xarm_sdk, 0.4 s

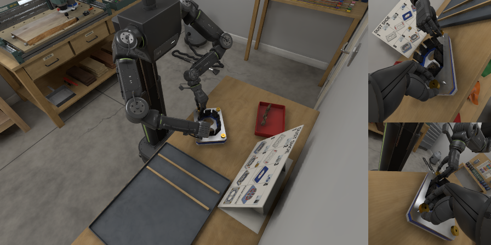R 451 -173 916, 0 0 -100, -52 86 0, 15, tips 13 24 104, 21 53 106, 6 50 106, -8 36 47, -19 35 43. L 340 -7 907, 1 0 -100, -95 33 0, 15, tips 15 -25 104, 20 -55 106, 5 -50 105, -9 -36 47, -18 -35 43. Base. Camera 831 -752 1873, -40 48 -78, 80 59 -5
right.set_servo_cartesian([451.5, -173.3, 915.6, -180.0, 0.1, -148.9])
right.set_gripper_position(155)
right.move_thumb(13.0, 24.1, 104.2)
right.move_index(20.6, 53.3, 106.0)
right.move_middle(5.6, 49.5, 105.5)
right.move_ring(-8.3, 36.5, 46.8)
right.move_little(-18.5, 35.4, 42.9)
left.set_servo_cartesian([339.8, -7.0, 906.9, -179.7, 0.2, -109.0])
left.set_gripper_position(155)
left.move_thumb(15.2, -25.2, 104.4)
left.move_index(20.3, -55.0, 106.0)
left.move_middle(5.1, -50.0, 105.0)
left.move_ring(-9.0, -35.8, 47.1)
left.move_little(-18.3, -35.3, 42.9)
base.move(0.0, 0.0, 0.0)

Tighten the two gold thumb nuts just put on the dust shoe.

right.set_servo_cartesian([451.9, -173.3, 909.4, -179.9, 0.1, -148.9])
right.set_gripper_position(0)
right.move_thumb(15.6, 43.3, 97.4)
right.move_index(18.1, 41.1, 102.4)
right.move_middle(5.4, 43.7, 102.7)
right.move_ring(-8.3, 36.6, 46.8)
right.move_little(-18.3, 35.4, 43.0)
left.set_servo_cartesian([340.6, -6.6, 906.1, -180.0, 0.2, -108.9])
left.set_gripper_position(0)
left.move_thumb(15.8, -44.0, 97.5)
left.move_index(18.1, -41.3, 101.8)
left.move_middle(5.0, -46.3, 103.2)
left.move_ring(-9.0, -35.9, 47.0)
left.move_little(-18.1, -35.3, 43.0)
base.move(-0.1, 0.0, 0.0)
